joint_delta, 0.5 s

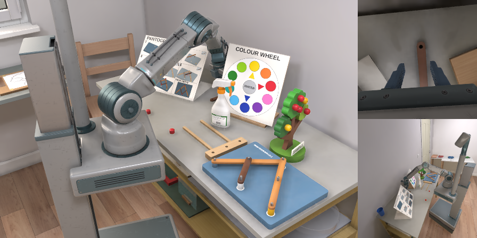R joints -25 60 31 73 -44 47 50, 579 433 46, 20 6 -98, 31 -95 0, 52. Torso joints 448. Camera 1 -1087 852, 19 83 -52, 97 -25 -4

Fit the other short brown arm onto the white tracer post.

R493523486497493478507500
